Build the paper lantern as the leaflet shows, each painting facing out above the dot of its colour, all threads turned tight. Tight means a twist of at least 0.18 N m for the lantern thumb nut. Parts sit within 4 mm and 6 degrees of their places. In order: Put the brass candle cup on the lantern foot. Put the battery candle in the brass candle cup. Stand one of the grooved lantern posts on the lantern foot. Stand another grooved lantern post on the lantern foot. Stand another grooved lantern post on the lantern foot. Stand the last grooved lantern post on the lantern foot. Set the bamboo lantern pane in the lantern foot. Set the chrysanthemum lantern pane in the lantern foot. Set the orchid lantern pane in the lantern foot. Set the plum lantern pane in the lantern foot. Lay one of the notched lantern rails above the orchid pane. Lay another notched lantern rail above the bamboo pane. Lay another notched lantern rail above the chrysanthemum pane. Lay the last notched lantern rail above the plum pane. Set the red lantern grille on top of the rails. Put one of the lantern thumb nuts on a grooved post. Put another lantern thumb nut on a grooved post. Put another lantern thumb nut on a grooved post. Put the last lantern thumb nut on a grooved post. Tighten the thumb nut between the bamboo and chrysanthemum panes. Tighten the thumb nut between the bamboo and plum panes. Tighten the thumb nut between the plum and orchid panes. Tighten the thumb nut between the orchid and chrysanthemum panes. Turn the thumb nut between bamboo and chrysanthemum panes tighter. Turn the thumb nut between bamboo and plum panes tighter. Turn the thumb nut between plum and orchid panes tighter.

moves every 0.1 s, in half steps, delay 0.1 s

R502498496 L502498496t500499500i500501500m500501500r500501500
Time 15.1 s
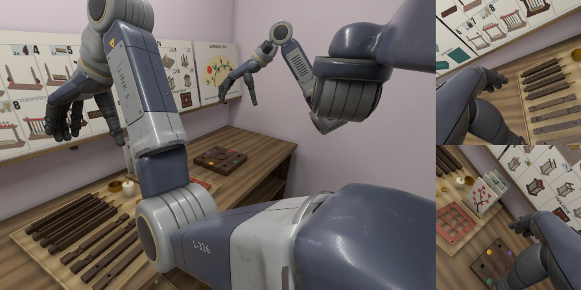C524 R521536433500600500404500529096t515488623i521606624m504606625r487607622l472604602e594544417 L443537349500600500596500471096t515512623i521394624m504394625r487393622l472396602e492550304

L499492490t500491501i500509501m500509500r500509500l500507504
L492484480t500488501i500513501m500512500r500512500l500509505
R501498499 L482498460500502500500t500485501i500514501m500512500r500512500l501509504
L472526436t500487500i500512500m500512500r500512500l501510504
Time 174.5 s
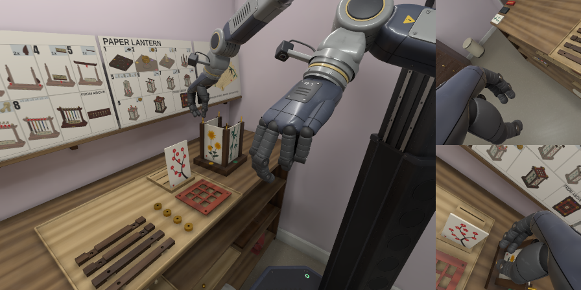C524 R489547429509599493425511565016t515531625i524562626m506562625r490540567l479539560e545457362 L528538324500600500580500559034t515478625i523429625m506429625r490460566l479461560e612511298

hold
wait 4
R503500503
hold
hold
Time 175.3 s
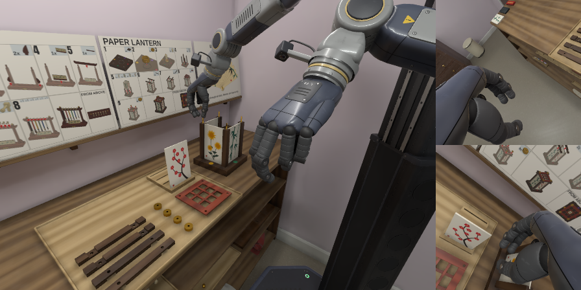C524 R489548428509599493422511562016t515531625i524562626m506562625r490540567l479539560e547459362 L528538324500600500580500559034t515478625i523429625m506429625r490460566l479461560e612511298

hold
R516486499501498501500t500492500i500508500m500508500 Lt500494500i500507500m500505500
R536472497501496501500t500491500i500509500m500509500 Li500510500
R558470493501494504500 Lt500494500i500504500m500505500
R580474489503494506500 Lt500495500i500504500m500505500
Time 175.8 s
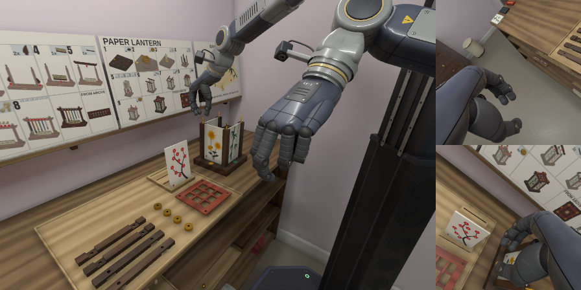C524 R492545428508600494421510561028t515526625i524569626m506568625r490540567l479539560e551459360 L527538324500600500580500559025t515474625i524434625m506432625r490460566l479461560e612511298

R588478490504494507500 Lt500498500i500501500m500502500
R588482490504492507500e605508485 Lt500496499i500503500m500502499r500500499l500500499
R584488491504492504500e604502492 Lt500498500m500502500r499500500l501500500
R578492494503494503500e606502498 Lt500494498i500502499m500503499r500500499l500500499
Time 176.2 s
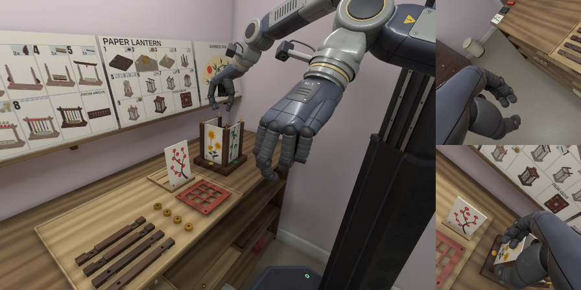C524 R510540425503600497418504557034t515523625i524571626m506571625r490540567l479539560e573461355 L528538324500600500581500559017t515469624i523438625m506436625r490460566l479461560e612511298

R563494494503496503500 Lt501489496i499505498m500506498r500500497l500500498
R545496496503496503500 Lt500499500i500501500m500501500r501500500l500500501
R526498498 Lt500497500i500502500m500501500r500500499l500500499
L500498500t500494498i500503499m500502499r500499498l501500498
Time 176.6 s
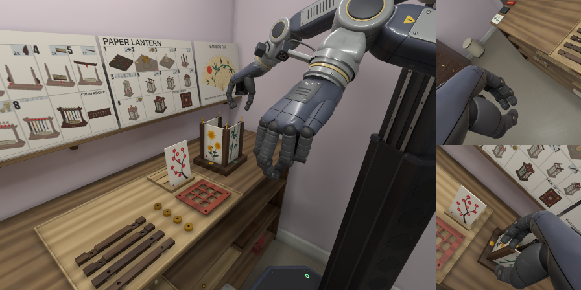C524 R524538424500600500416500554034t515523625i524571626m506571625r490540567l479539560e593461356 L528538324500600500580500559005t516461622i523442624m506441624r490460564l479461558e612511298

L495488491500502500500t499505501i500498501m500498501r500500501l500500501
L490480477501504499500r500500502
L479484457501506499500l500500502
L473490441500506497500t500503501
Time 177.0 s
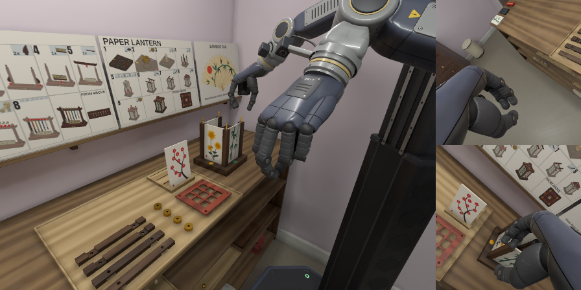C524 R524538424500600500415500553034t515523625i524571626m506571625r490540567l479539560e594461356 L526536321500600500581500558010t515465623i523440625m506439625r490460565l479461559e612511299

L472496436500508497500
L473502441501508499500
L480504451501506499500
L486502467e488506511
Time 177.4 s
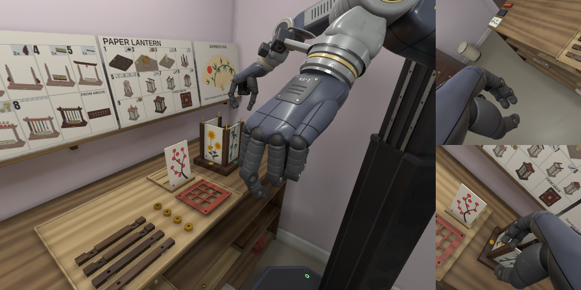C524 R525538424500600500415500553034t515523625i524571626m506571625r490540567l479539560e594461356 L520535308503600501585497553014t515468624i523439625m506438625r490460566l479461560e612513305

L494500484500502500500
hold
hold
hold
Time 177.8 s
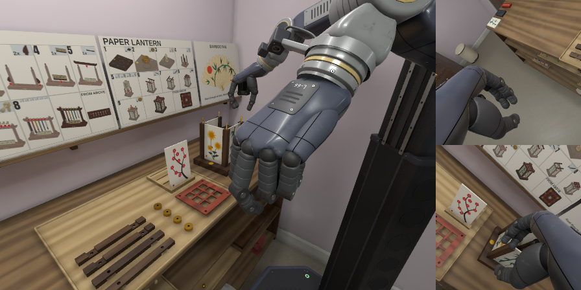C524 R524538424500600500415500553034t515523625i524571626m506571625r490540567l479539560e594461356 L518536303503600502586496552014t515468624i523439625m506438625r490460566l479461560e611514307

hold
hold
L501498504
hold
hold
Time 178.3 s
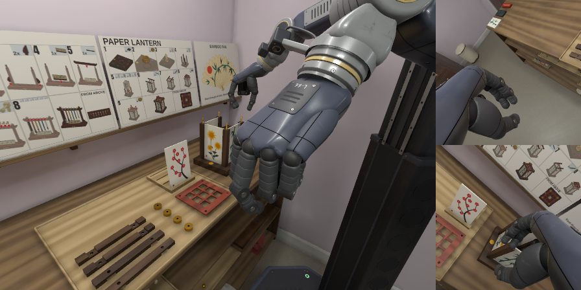C524 R524538424500600500415500553034t515523625i524571626m506571625r490540567l479539560e594461356 L518536303503600502586496552014t515468624i523439625m506438625r490460566l479461560e611514306

hold
B500500498
B500499492
B500497482
B499495473
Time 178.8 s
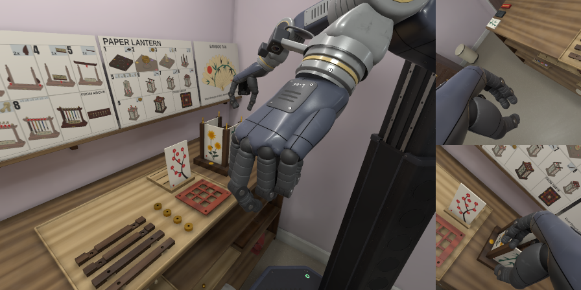C524 R525538424500600500416500554034t515523625i524571626m506571625r490540567l479539560e594461356 L517536304503600502586496551014t515468624i523439625m506438625r490460566l479461560e610514307

B499494464
B499492456
B498491448
B498490441
